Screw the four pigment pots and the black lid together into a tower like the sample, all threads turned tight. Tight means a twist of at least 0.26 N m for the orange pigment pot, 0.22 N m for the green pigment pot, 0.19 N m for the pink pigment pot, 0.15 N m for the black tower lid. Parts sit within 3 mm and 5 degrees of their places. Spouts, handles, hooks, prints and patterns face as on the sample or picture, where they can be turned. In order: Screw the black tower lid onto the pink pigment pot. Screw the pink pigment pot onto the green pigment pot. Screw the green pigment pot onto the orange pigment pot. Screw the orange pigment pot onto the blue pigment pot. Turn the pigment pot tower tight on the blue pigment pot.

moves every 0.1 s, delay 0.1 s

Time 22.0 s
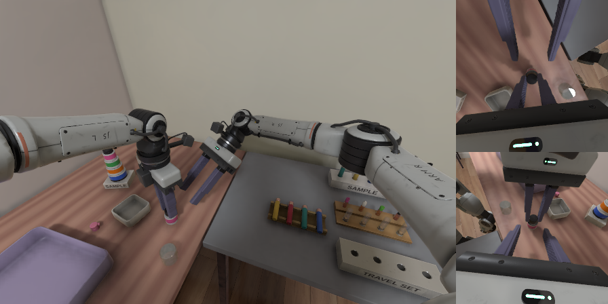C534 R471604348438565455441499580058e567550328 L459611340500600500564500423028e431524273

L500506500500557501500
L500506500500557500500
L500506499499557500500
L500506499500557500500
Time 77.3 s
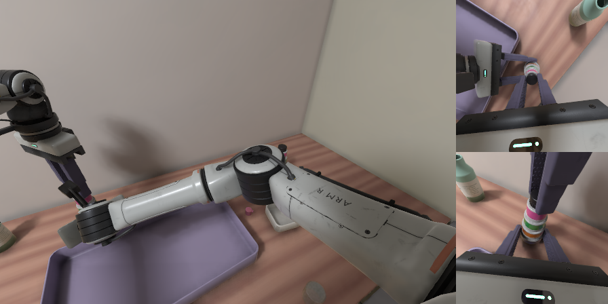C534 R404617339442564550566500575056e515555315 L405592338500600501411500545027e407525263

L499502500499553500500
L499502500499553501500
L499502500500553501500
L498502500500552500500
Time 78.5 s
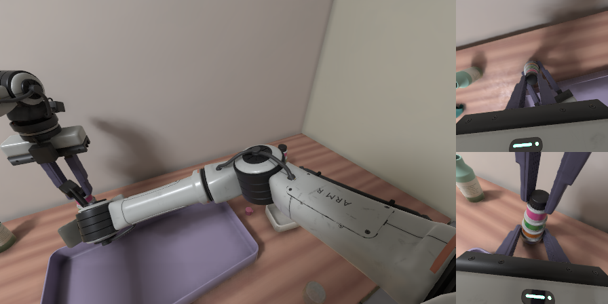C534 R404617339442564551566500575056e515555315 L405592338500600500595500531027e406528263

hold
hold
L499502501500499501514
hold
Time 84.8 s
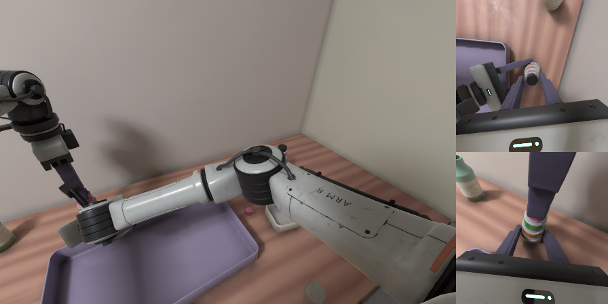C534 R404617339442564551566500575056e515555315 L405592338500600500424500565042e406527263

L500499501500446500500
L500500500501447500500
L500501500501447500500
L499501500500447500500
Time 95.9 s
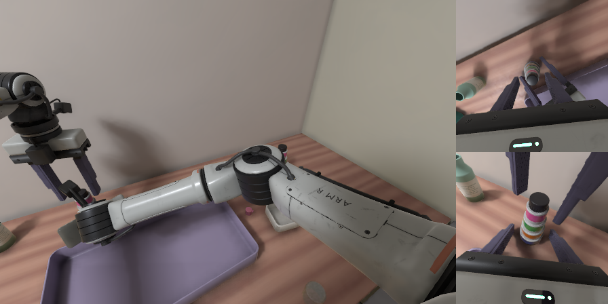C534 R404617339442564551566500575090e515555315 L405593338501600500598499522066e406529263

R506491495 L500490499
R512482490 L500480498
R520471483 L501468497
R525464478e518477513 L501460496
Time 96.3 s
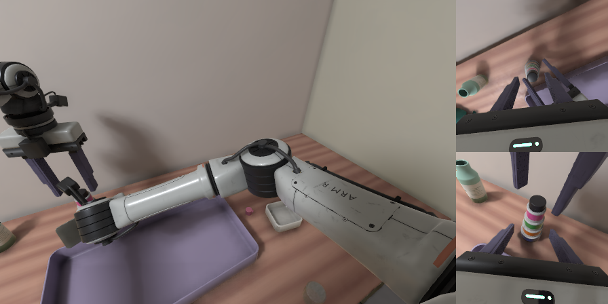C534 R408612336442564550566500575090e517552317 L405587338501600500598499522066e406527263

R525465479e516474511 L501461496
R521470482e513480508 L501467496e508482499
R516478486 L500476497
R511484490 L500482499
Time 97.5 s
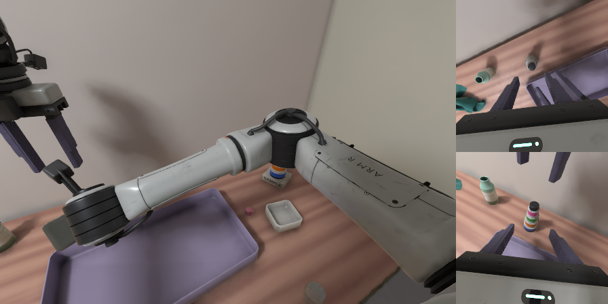C534 R420594325442564550566500575090e526541323 L405568336501600500598499522066e411517263

hold
hold
hold
hold
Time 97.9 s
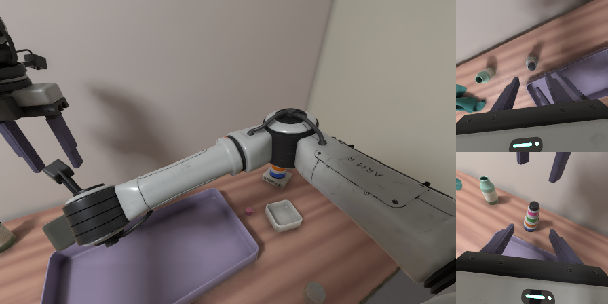C534 R420594325442564550566500575090e526541323 L405568336501600500598499522066e411517263

done
